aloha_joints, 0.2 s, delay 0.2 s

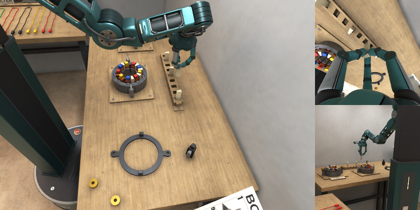R joints -12 40 66 42 -114 83, 546 171 152, 4 2 -100, 55 -84 1, 6, tips 0 -12 151, 9 5 151, -10 5 151. Torso joints 769. Base. Camera 510 -456 665, -4 62 -78, 99 13 5
[-0.214, 0.695, 1.160, 0.726, -1.985, 1.446, 0.04, 0.000, -0.012, 0.151, 0.009, 0.005, 0.151, -0.010, 0.005, 0.151, 0.769, 0.000, 0.000, 0.000]

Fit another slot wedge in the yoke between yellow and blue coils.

[-0.269, 0.705, 1.180, 0.574, -1.989, 0.954, 0.05, 0.000, 0.006, 0.140, -0.013, -0.008, 0.135, 0.013, -0.009, 0.134, 0.769, 0.000, 0.000, 0.000]
